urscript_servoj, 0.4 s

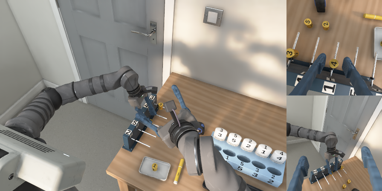R joints 69 38 -43 136 -128 70 -17, 433 38 1243, 38 87 -32, 89 -24 39, 124. L joints 49 46 -49 95 -131 94 -60, 580 220 873, 16 -39 -91, -93 -37 0, 40. Camera 70 -293 1822, 46 50 -74, 71 -70 -3
servoj([1.1994, 0.6624, -0.7574, 2.3678, -2.2391, 1.2249, -0.2969]) # right
rq_move(0) # right
servoj([0.8603, 0.8107, -0.8628, 1.6562, -2.2926, 1.6357, -1.0507]) # left
rq_move(173) # left

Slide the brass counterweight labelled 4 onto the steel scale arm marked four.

servoj([0.8546, 0.8089, -0.8638, 1.6511, -2.2890, 1.6312, -1.0544]) # left
